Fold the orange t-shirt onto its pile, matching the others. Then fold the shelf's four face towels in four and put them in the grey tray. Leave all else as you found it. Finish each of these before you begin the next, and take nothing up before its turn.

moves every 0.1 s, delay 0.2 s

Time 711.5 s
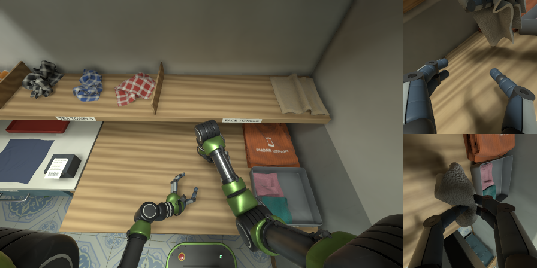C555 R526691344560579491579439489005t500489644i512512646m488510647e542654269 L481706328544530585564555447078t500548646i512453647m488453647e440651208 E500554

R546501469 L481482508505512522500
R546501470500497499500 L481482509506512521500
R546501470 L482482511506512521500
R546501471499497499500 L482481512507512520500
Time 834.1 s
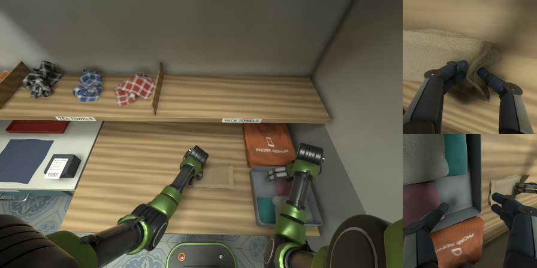C555 R585703330456590501410456501079t500452645i512547646m488547646e556657252 L490737347524597500403524501018t500522646i512488648m488487647e456652273 E500554

L500502498t500499499i500507499m500506499
Lt500499499i500502499m500507499
Lt500491497i500508497m500507497
Lt500477491i500517491m500516492
Lt500466483i500526486m500525486
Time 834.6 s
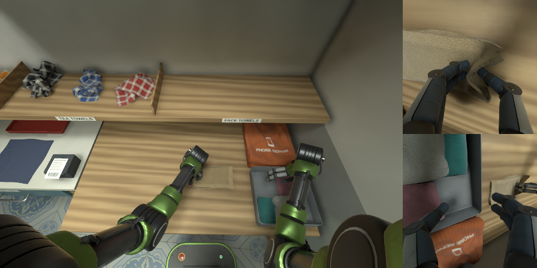C555 R585703330456590501410456501079t500452645i512547646m488547646e556657252 L490737347524597500403524501015t500522646i512491647m488490648e456652273 E500554

Lt500465480i500527484m500526485
Lm500524487
hold
Lt500468482i500525486
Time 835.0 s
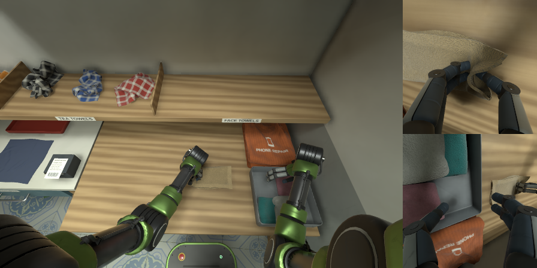C555 R585703330456590501410456501079t500452645i512547646m488547646e556657252 L490737347524597500403524501006t500517644i512494645m488494645e456652273 E500554

L498501499
L496500499
L492498499
L489496499501500500500
L485494498502501501500
L482491499
L480489498502500502500
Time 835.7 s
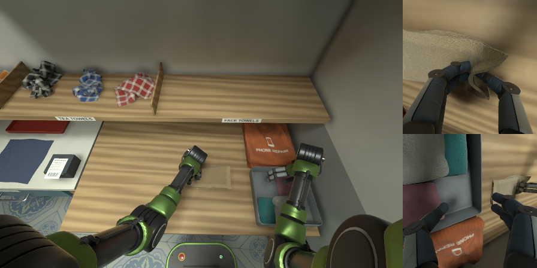C555 R585703330456590501410456501079t500452645i512547646m488547646e556657252 L488736347524597500403524501006t500517644i512494645m488494645e455653271 E500554

L479488498502500502500
L479487498503500502500
L480486499503500502500
L483486499503500502500
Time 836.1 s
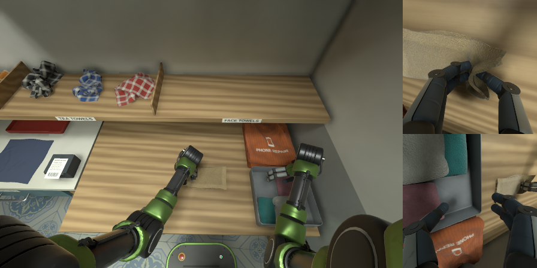C555 R585703330456590501410456501079t500452645i512547646m488547646e556657252 L482733346523597502403523502006t500517644i512494645m488494645e452654267 E500554

L486485498503500502500
L489487498
L492489498502500501500
L495492499
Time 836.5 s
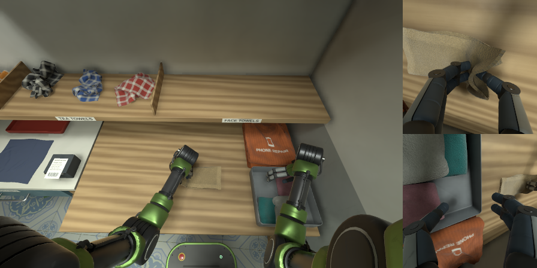C555 R585703330456590501410456501079t500452645i512547646m488547646e556657252 L476729346521598506402521503006t500517644i512494645m488494645e450655263 E500554

hold
hold
hold
hold
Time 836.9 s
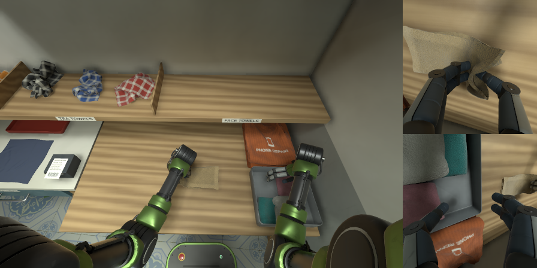C555 R585703330456590501410456501079t500452645i512547646m488547646e556657252 L475726346520598507402520503006t500517644i512494645m488494645e449656262 E500554

L501497499501500501500
L504494499
L507491499501500502500
L511489499501500503500
R500500499 L515489500502500504500
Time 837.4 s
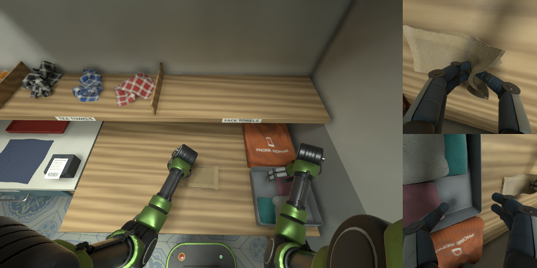C555 R585703330456590501410456501079t500452645i512547646m488547646e556657252 L476725346519598508402519503006t500517644i512494645m488494645e449656262 E500554

L519489500502499505500
L522491500502499506500
L525493499501499507500
L527495499500499508500
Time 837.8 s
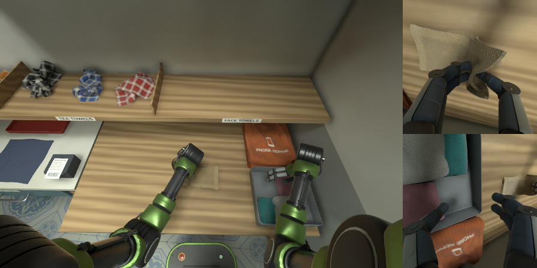C555 R585703330456590501410456501079t500452645i512547646m488547646e556657252 L481722346514599510401514502006t500518644i512495645m488494645e452655264 E500554

L527497499500499508500
L527500499500499508500
L526503499500500508500
R499499499 L526506499500500508500
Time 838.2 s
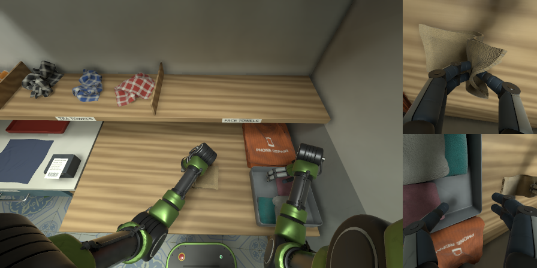C555 R585703330456590501410456501079t500452645i512547646m488547646e556657252 L490721346505599510400505501006t500518645i512495645m488495644e458653268 E500554

L525508499500500508500
L524510498500499507500
L522512499500499507500t500467481
L520512499500499506500
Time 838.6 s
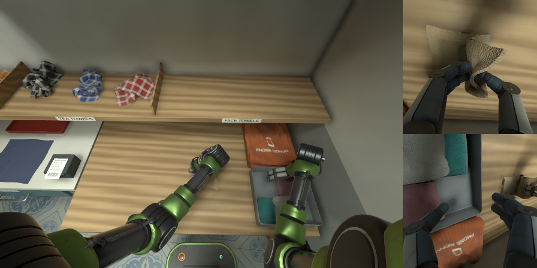C555 R585703330456590501410456501079t500452645i512547646m488547646e556657252 L498723346496599510400496501006t500518645i512495645m488495644e465650274 E500554

L516512499500500506500
L512510499500500504500
L508507499500500503500
hold
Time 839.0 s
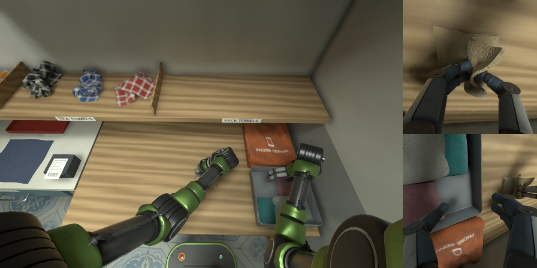C555 R585703330456590501410456501079t500452645i512547646m488547646e556657252 L503727346490599510400490500006t500518645i512495645m488495644e471646278 E500554

L502502498
L500500499
hold
L499499499
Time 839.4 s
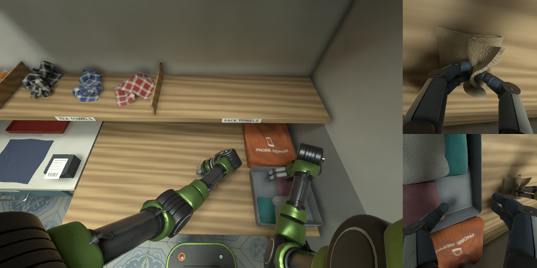C555 R585703330456590501410456501079t500452645i512547646m488547646e556657252 L505729346489599510401488500006t500518645i512495645m488495644e475643281 E500554

hold
Lt500468482m500521489
L498499499501500499500t500478489i500511494m500510495
L497498499501500497500t500500498i500488501m500487501
L498499499500500495500t500517501i500472502m500471502
L501499499500500494500t500520501i500469501m500470501
L503500499500500494500t500520501i500475500m500475500
L505500499500501494500t500508500i500489500m500490500
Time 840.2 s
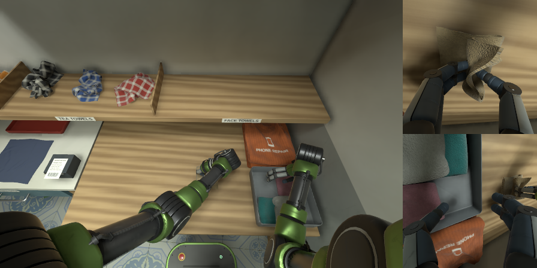C555 R585703330456590501410456501079t500452645i512547646m488547646e556657252 L504729346492599510400492500030t500525645i512479646m488478646e473645279 E500554

L505499499500501493500t500502500i500498500m500498500
L505499499500501493500t500499500
L505499499500501493500
L505499499500501494500t500499500
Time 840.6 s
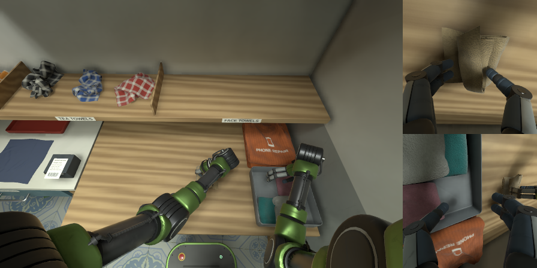C555 R585703330456590501410456501079t500452645i512547646m488547646e556657252 L506729346499599510400499501058t500538645i512463646m488463646e471646278 E500554

L505499499500500494500
L505499499500500494500
L504499499500500494500
L504499499500501493500
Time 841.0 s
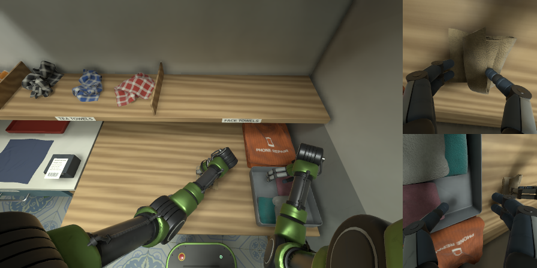C555 R585703330456590501410456501079t500452645i512547646m488547646e556657252 L509729346506599510400506501057t500537645i512464646m488464646e470647277 E500554

L505499499500501493500
L505498499500501493500
L505498499501501494500
L504498498500501494500
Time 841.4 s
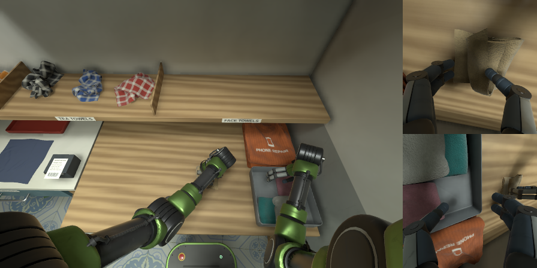C555 R585703330456590501410456501079t500452645i512547646m488547646e556657252 L510729346512599510401512502056t500537645i512464646m488464646e468648276 E500554

hold
L501499499500500497500
hold
hold
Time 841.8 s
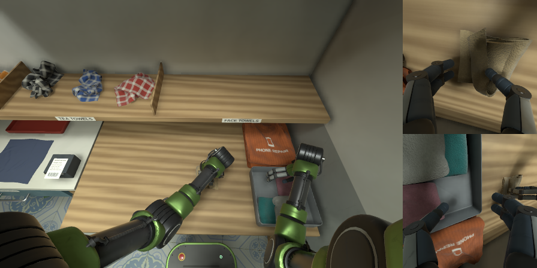C555 R585703330456590501410456501079t500452645i512547646m488547646e556657252 L512728346519598510402518503056t500537645i512464646m488464646e466649274 E500554

hold
hold
L498497499
L496496499
L494493500500500499500
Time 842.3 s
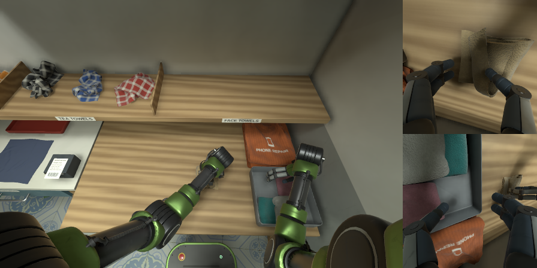C555 R585703330456590501410456501079t500452645i512547646m488547646e556657252 L512728346519598510402519503056t500537645i512464646m488464646e466649274 E500554

L492492501
L489492502500500498500
L486493502500500498500
L484496503500501498500
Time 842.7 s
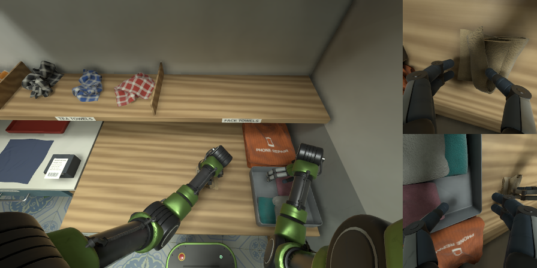C555 R585703330456590501410456501079t500452645i512547646m488547646e556657252 L510726347520597510402520503056t500537645i512464646m488464646e464650273 E500554

L483498504500500498500
L482500505500500498500
L482502505500500498500
L483504505500500498500
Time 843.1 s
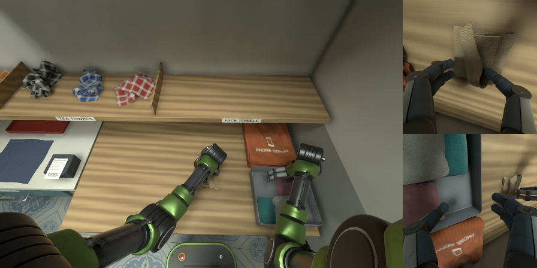C555 R585703330456590501410456501079t500452645i512547646m488547646e556657252 L505725348523597510403522503056t500537645i512464646m488464646e461651272 E500554

L486507505
L490510504
L494511502
L501509501
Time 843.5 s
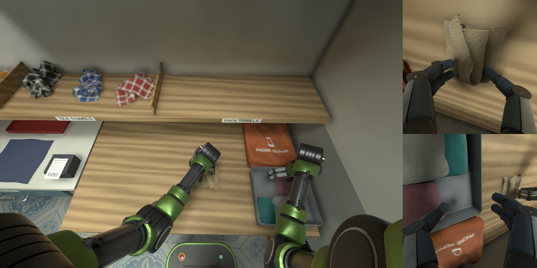C555 R585703330456590501410456501079t500452645i512547646m488547646e556657252 L501727350524597509403524503056t500537645i512464646m488464646e459652272 E500554

L508505500
L514502499
L518500498
L518499497
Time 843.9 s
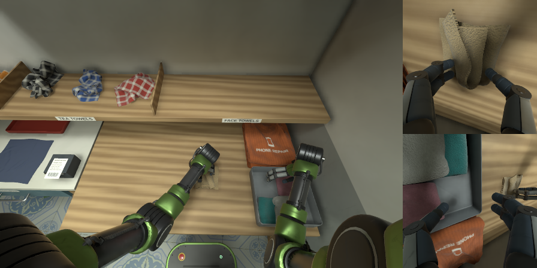C555 R585703330456590501410456501079t500452645i512547646m488547646e556657252 L503730350524597509403524503056t500537645i512464646m488464646e461651274 E500554

L517497497
L515495497
L512495496
L509495497
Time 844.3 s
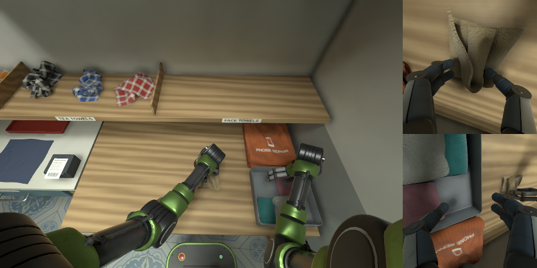C555 R585703330456590501410456501079t500452645i512547646m488547646e556657252 L508729350524597510403524503056t500537645i512464646m488464646e463650275 E500554

L507496497
hold
hold
L500498499
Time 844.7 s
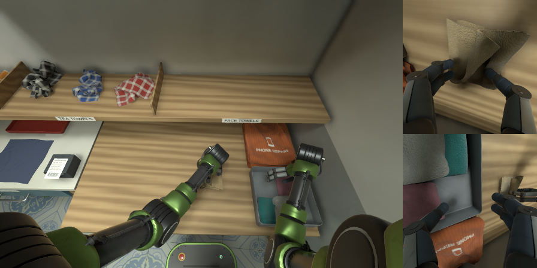C555 R585703330456590501410456501079t500452645i512547646m488547646e556657252 L511728349524597509403524503056t500537645i512464646m488464646e465649275 E500554

hold
hold
hold
hold
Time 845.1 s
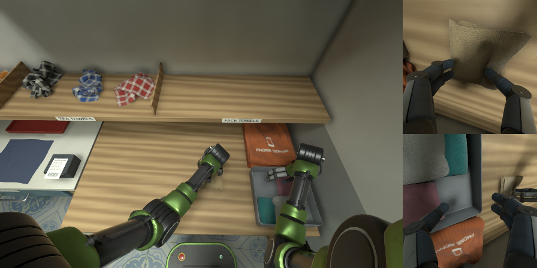C555 R585703330456590501410456501079t500452645i512547646m488547646e556657252 L511728349524597509403524503056t500537645i512464646m488464646e465649275 E500554

hold
L497500500
L495500500
L492500499500501499500
L490499499
L488499499
L485500499
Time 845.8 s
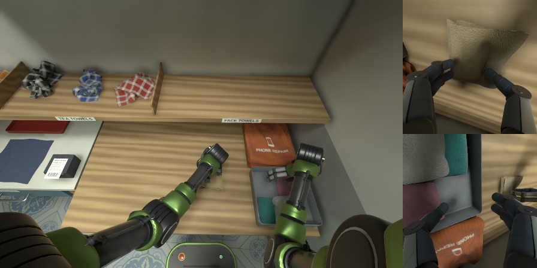C555 R585703330456590501410456501079t500452645i512547646m488547646e556657252 L510728349525596509403524503056t500537645i512464646m488464646e464649275 E500554

L484500499
L483501499
L483502499
L483503499
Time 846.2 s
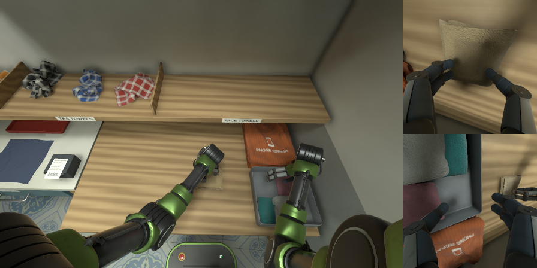C555 R585703330456590501410456501079t500452645i512547646m488547646e556657252 L505728349525596509403525504056t500537645i512464646m488464646e461651273 E500554

L485503499
L487502500
L490501499
L492501499
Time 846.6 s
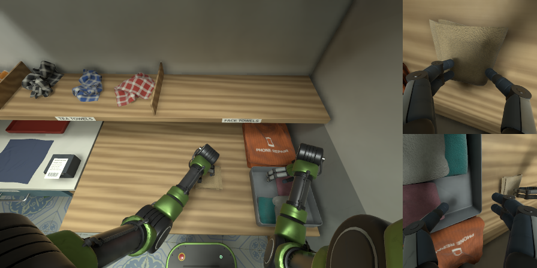C555 R585703330456590501410456501079t500452645i512547646m488547646e556657252 L500729349525596509403525504056t500537645i512464646m488464646e459652271 E500554

hold
hold
hold
hold
